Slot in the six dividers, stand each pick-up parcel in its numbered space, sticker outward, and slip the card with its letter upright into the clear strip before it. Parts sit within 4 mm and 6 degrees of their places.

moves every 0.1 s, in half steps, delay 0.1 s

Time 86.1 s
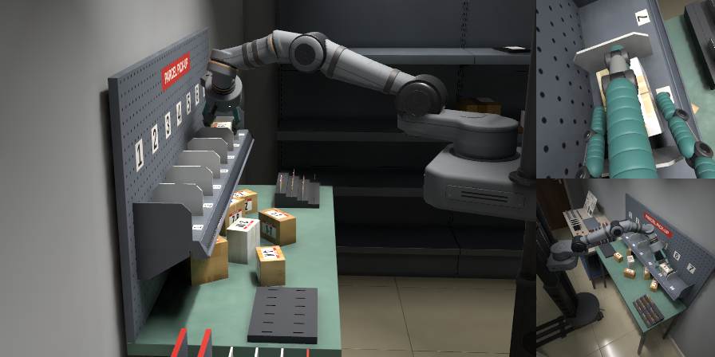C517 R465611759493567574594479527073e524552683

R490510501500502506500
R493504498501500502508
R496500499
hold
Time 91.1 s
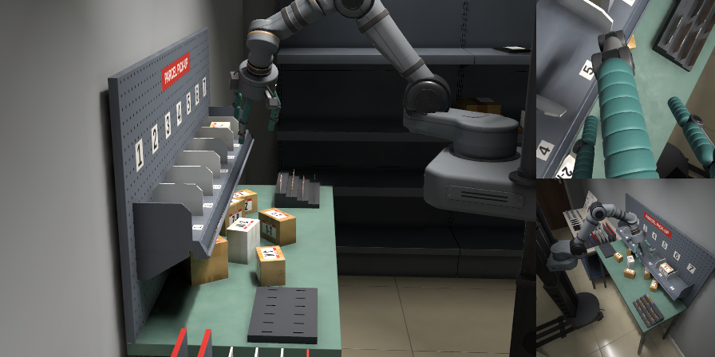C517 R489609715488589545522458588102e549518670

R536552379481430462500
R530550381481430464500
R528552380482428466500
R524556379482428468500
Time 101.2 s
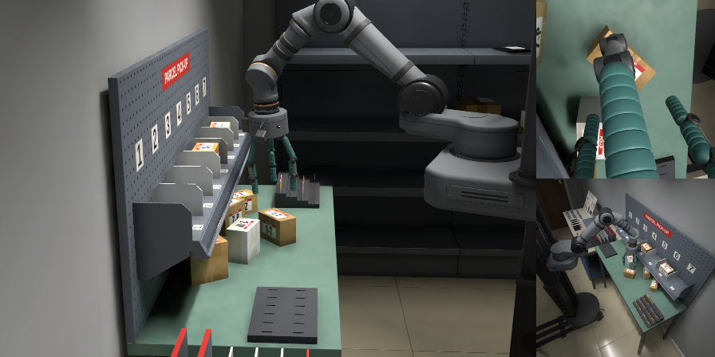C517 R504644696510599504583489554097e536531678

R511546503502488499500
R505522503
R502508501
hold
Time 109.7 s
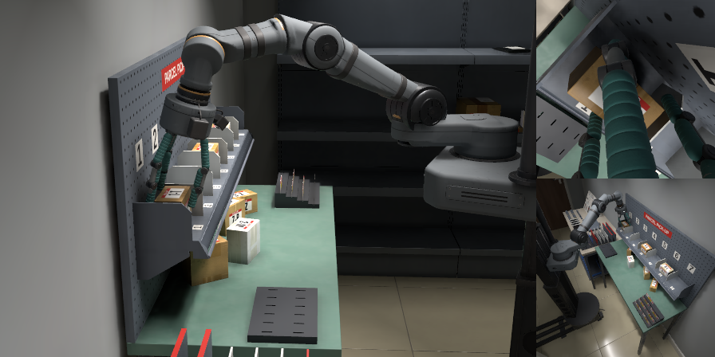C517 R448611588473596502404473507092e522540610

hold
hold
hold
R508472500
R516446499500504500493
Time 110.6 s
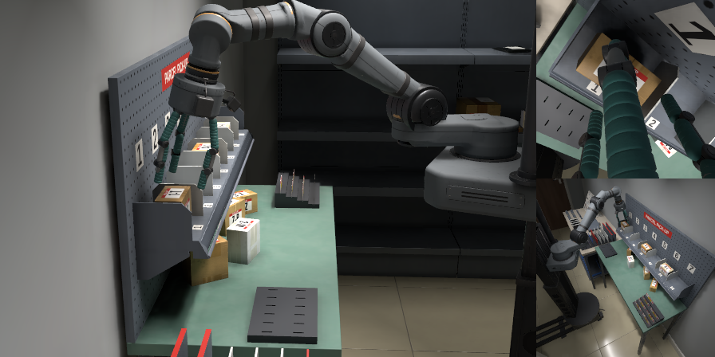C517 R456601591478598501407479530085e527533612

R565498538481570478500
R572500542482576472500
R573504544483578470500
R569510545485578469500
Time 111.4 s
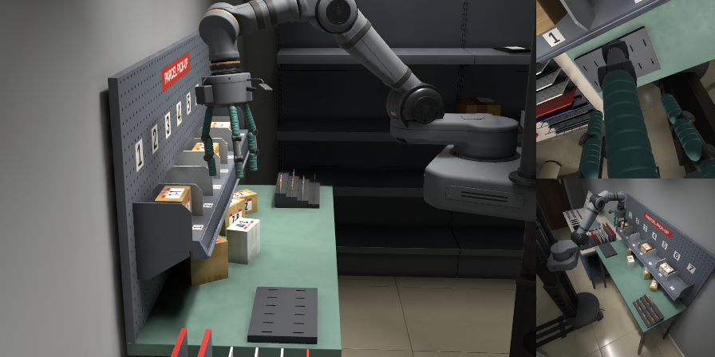C517 R484605609514598483495518598085e531525632

R540530545493574462500
R538530547495576460500
R535528548495574460500
R533528549494572458500
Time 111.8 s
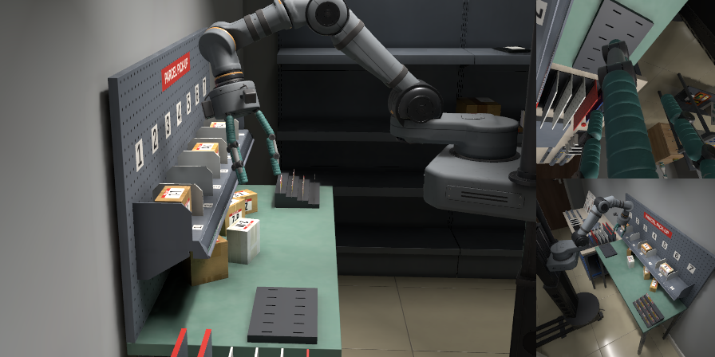C517 R493611619527590466554515583085e528527644

R530528548496572455500
R528528548496570455500
R526528549496570455500
R524526549497568453500
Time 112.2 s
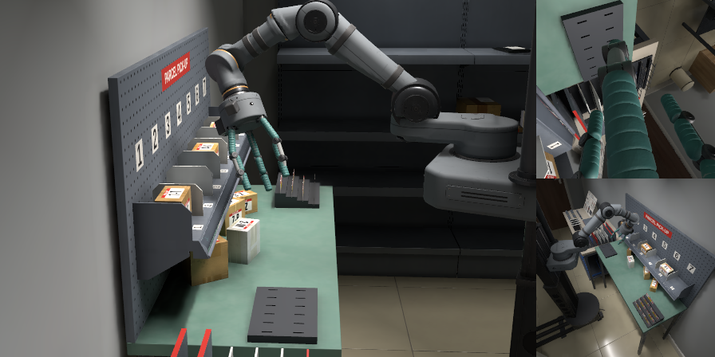C517 R499618630532578446591491541085e525533658

R523524552496566449500
R523524550494566450500
R521526552493566448500
R519524553493564446500
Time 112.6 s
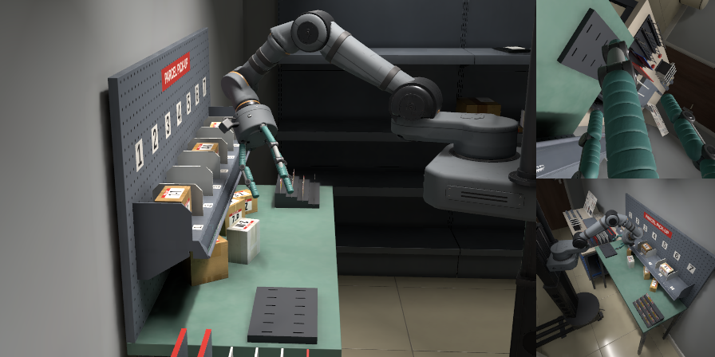C517 R504623641527562427589455494085e525541675

R515524554493564446500
R514526554492564444500
R509526554490560443500
R503528553487558441500
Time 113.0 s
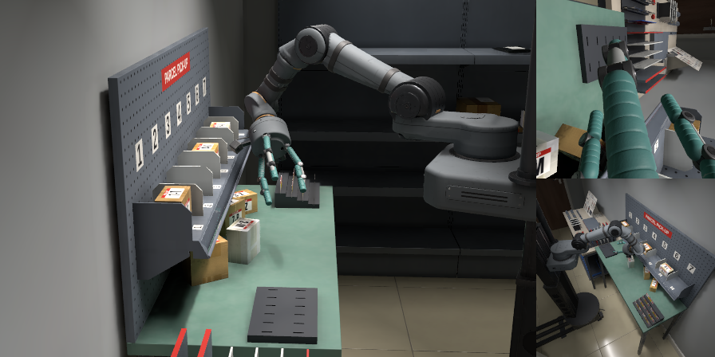C517 R506628653513548413550421464085e529551692

R495532554489556441500
R488534553489556439500
R480536554488554437500
R474538553488552435500
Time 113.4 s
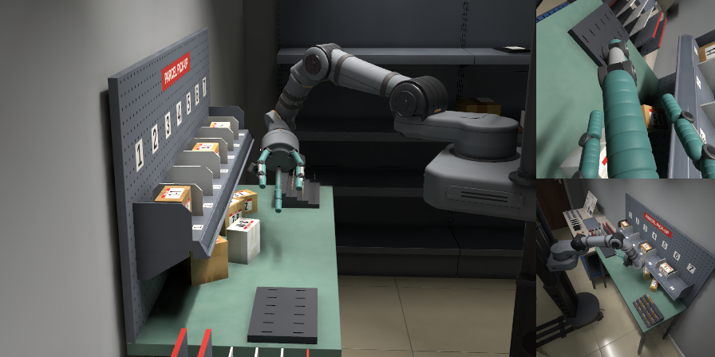C517 R504636665494537407492407464085e535565705

R465538554485552434500
R461538553485550434500
R456534550485548434500
R453530547485546434500
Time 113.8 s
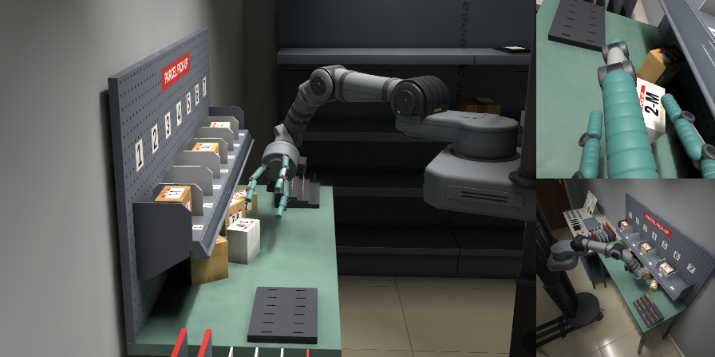C517 R496644676478533408437423488085e539579711

R455526538485540440500
R462520526488532449500
R474512510493520469500
R486506496499508488500
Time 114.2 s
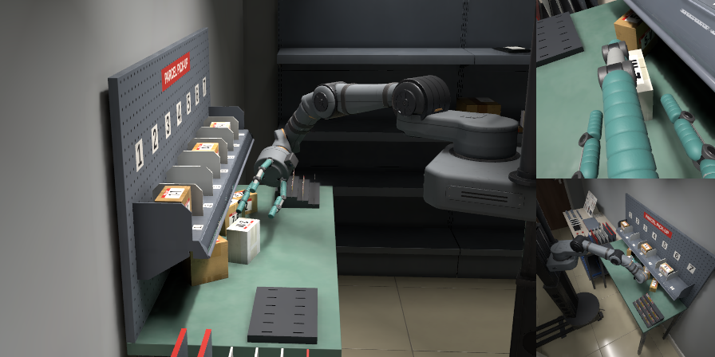C517 R488648682469534411413452512085e540587712

hold
R498502499
hold
R500500500500500500500
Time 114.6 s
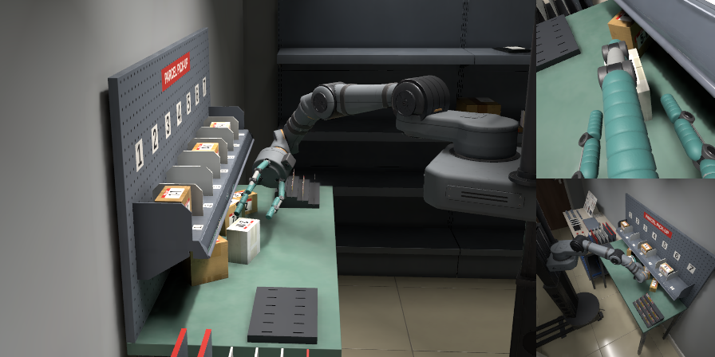C517 R487649682469535411413453513085e540587711

R499502496
R493510483500502500500
R486518466
R481520456
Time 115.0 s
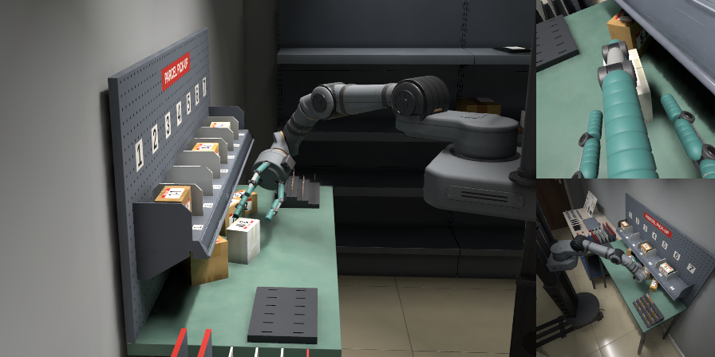C517 R486651678468534412413453513085e538587709

R482522451
R482520453
R483518455
R488514466
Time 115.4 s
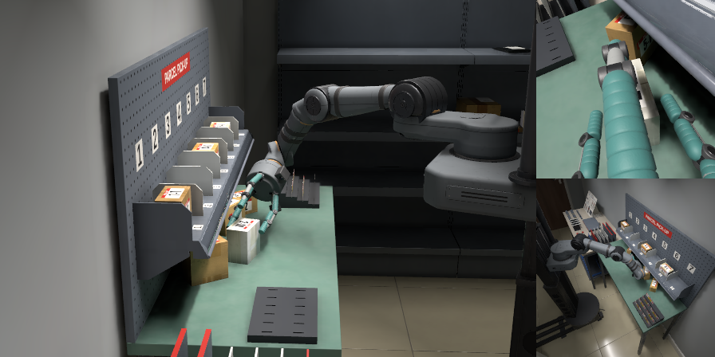C517 R482655667468534412413453513085e533588703

R492510479
hold
R499500498
R499500498500500500473
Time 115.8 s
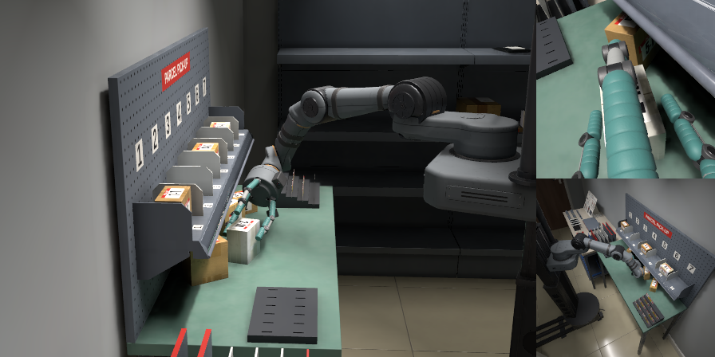C517 R481656665468534412413453513085e532588701

R499500498
hold
hold
hold
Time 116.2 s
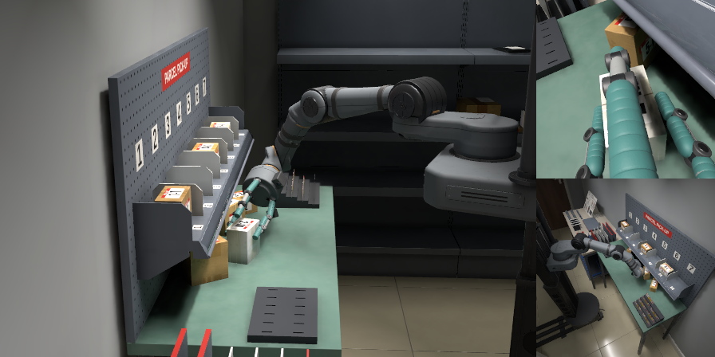C517 R481656665468534412413453513066e532588701

hold
hold
R500498500500500500492
hold
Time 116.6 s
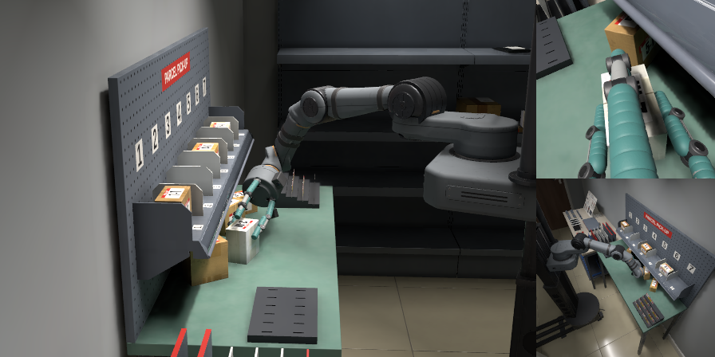C517 R481656665468535412413453513064e532588701

hold
R500500500500500500504
hold
hold
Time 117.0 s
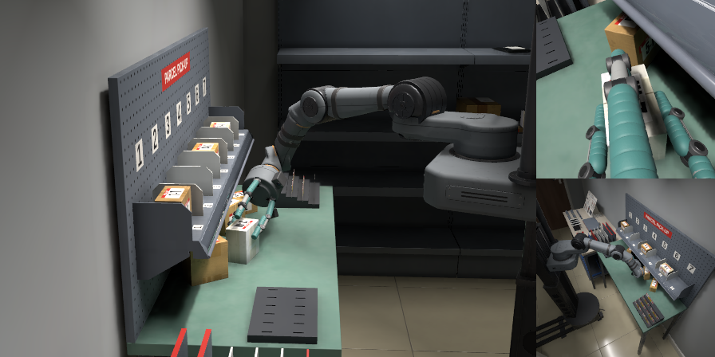C517 R481656665468535412413453513064e532588701

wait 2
R508492500500498500500
R520484498500496500500
R549478496500486500500
R581478493500476500500
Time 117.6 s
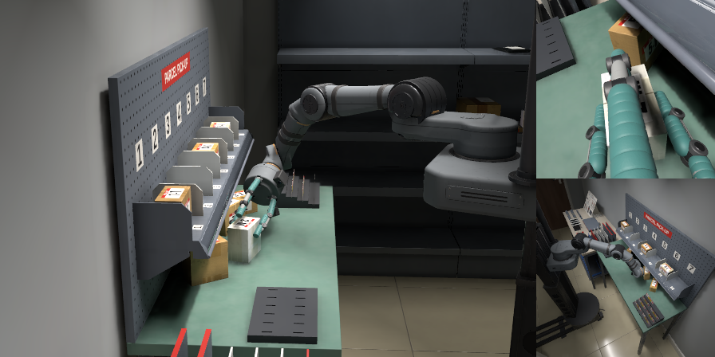C517 R484654664470535411412453511064e533583702

R604488491500472500500
R611502489498472501500
R588512489498476499500
R560516493499484498500
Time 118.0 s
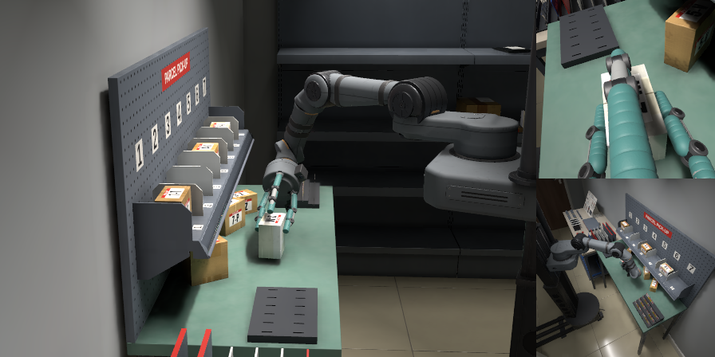C517 R505653662487535407412453495064e536579707

R530518496500490500500
R510516499500496500500
hold
hold
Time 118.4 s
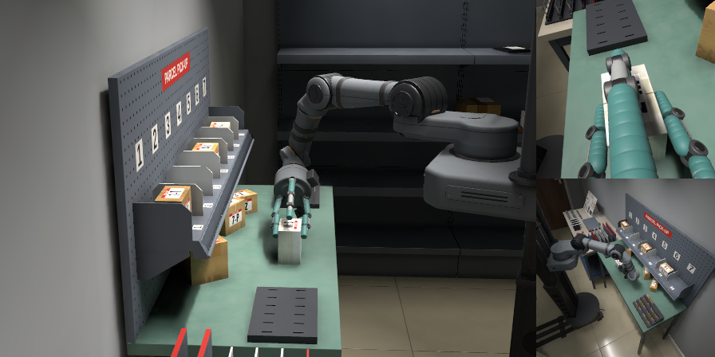C517 R511656661493534406412453490064e536581707

R500500500
hold
R500500500500500500513
hold
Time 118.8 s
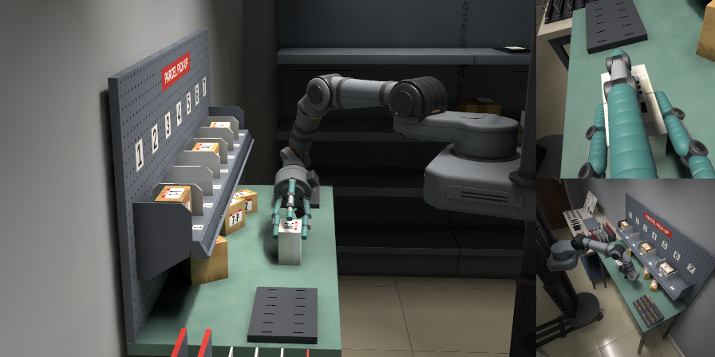C517 R511656661493535406412453490065e536581707

hold
hold
hold
hold
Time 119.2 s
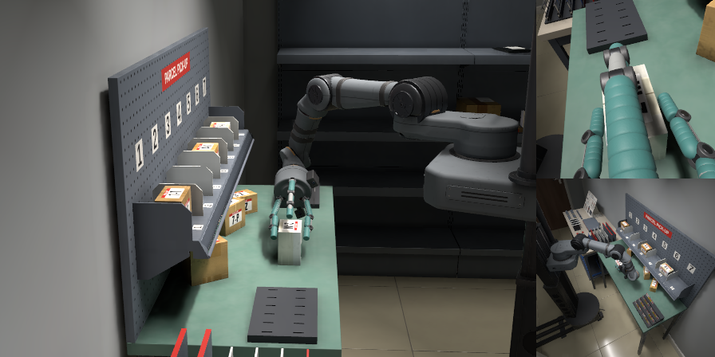C517 R511656661493535407412453490078e536581707

R501490527
R505478553
R507474567
R505476561500498500522
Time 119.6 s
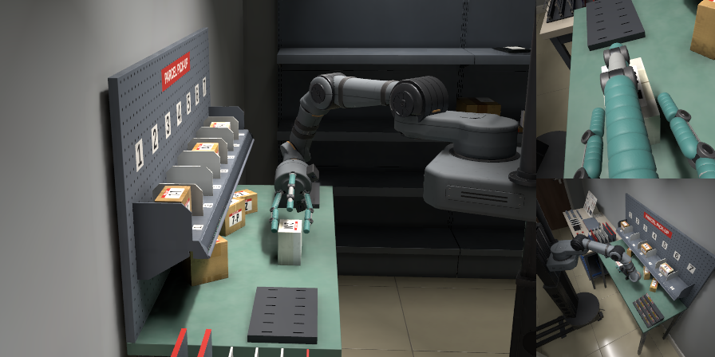C517 R512653671492535407412453490078e540581711

R501482548505494505500
R497486534515486510500
R494492514528474517500
R490498495538460522500
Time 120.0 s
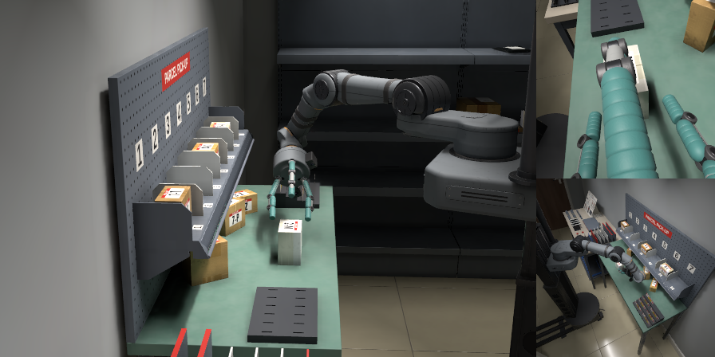C517 R511649679500546411418449474098e539576712

R490498480545448527500
R491496476548442528500
R495494474548440528500
R495494474546436529500
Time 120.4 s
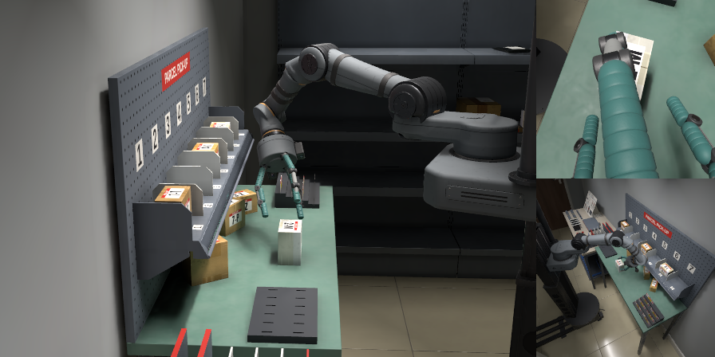C517 R510649674519575437450452428100e529554693

R494492473543434527500
R493492475541434528500
R491490476539432528500
R491490476535434527500
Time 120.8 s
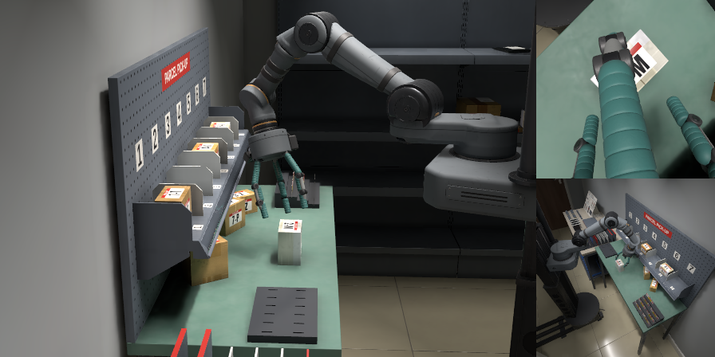C517 R509647668523594475503474404100e527535667

R491494477528440525500
R493498483521450521500
R496504493512468513500
R499508498505486505500
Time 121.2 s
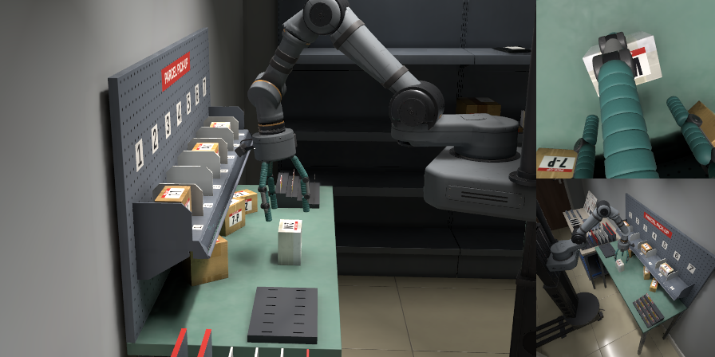C517 R507647664512599498541493409100e531527653

R498506501502496499500
hold
R500500500
hold
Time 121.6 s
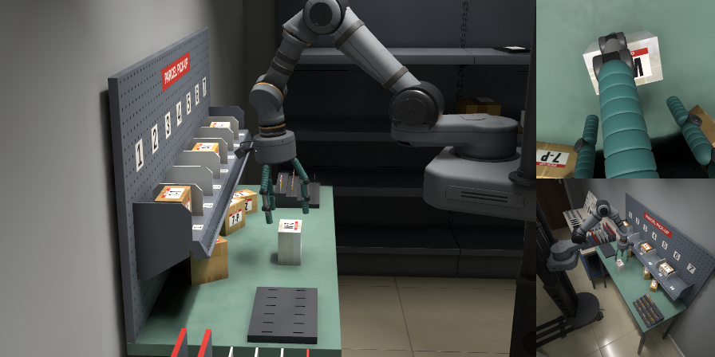C517 R507648664512599499543494410100e531527653

hold
hold
R503516497
R504532493
R505542495
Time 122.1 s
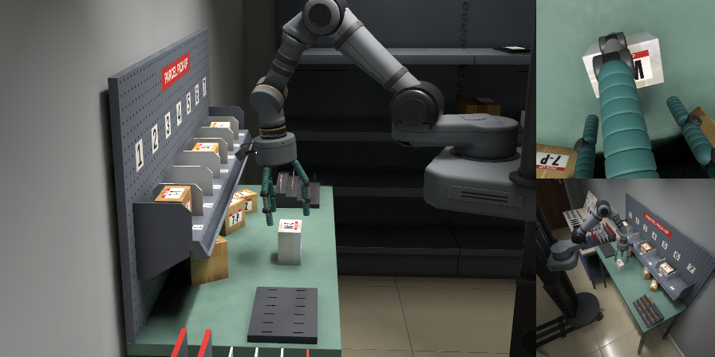C517 R508651664512599499543494410100e529529653

R506542498
R504530499
R502516499
hold
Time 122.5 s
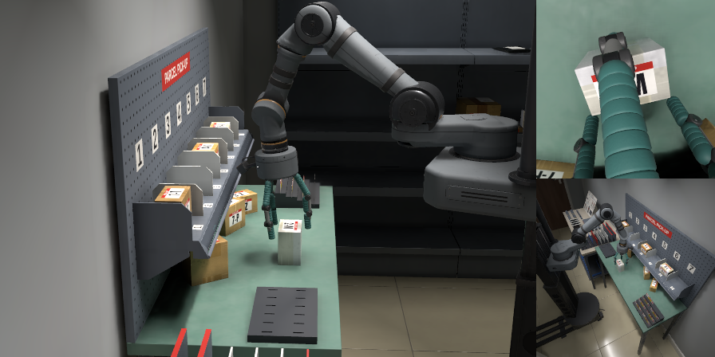C517 R508658664512599499542494410100e526533654

hold
R500500500
R500500500500500500477
hold
hold
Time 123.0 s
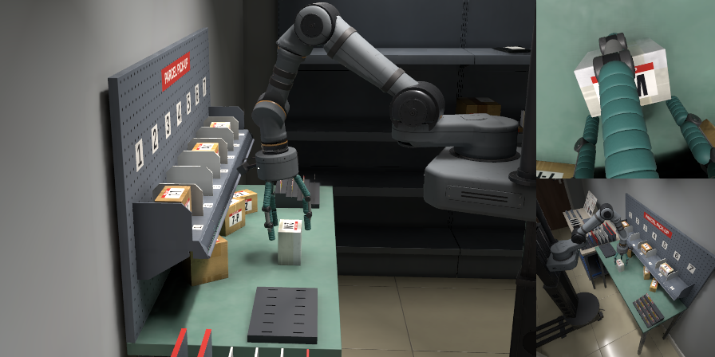C517 R509658664512599499542494410092e526533654

hold
hold
hold
hold
